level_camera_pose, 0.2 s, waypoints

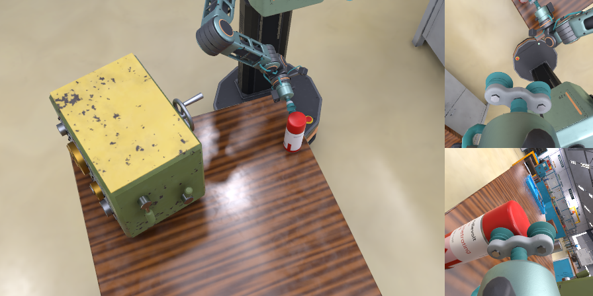R 226 1521 1030, 28 16 -95, -21 -95 -22, 0. L 333 1118 1171, -3 100 -1, -86 -2 52, 40. Camera 2539, -1 86 51, 100 1 0
R557880507528516405479405478000 L583780543497600499414498552040

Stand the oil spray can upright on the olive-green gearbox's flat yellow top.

R557877508528513405478404480000 L583779543
